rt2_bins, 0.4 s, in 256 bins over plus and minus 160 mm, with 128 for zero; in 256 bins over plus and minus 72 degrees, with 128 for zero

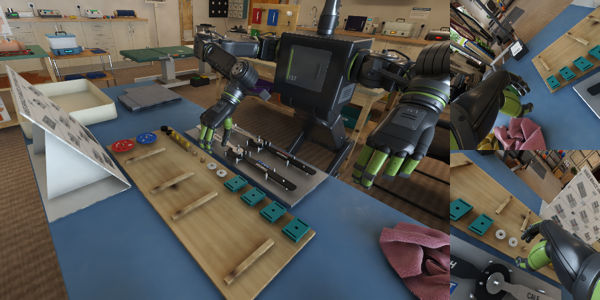R 534 12 77, 2 -1 -100, 100 0 2, 41, tips 14 19 124, 24 75 125, 6 75 125, -10 40 66, -21 39 60. L 479 392 180, 0 1 -100, -100 -1 0, 24, tips 15 -27 125, 24 -67 125, 6 -67 125, -10 -40 66, -21 -39 60. Base. Camera 906 456 440, -57 -62 -55, -76 65 4

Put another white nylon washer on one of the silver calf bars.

0 145 136 108 128 128 129 145 128 128 128 128 128 128 128 128 128 128 128 128 128 128 128 128 128 128 128 128 128 191 128 128 128 128 128 128 128 128 128 128 128 128 128 128 128 128 128 128
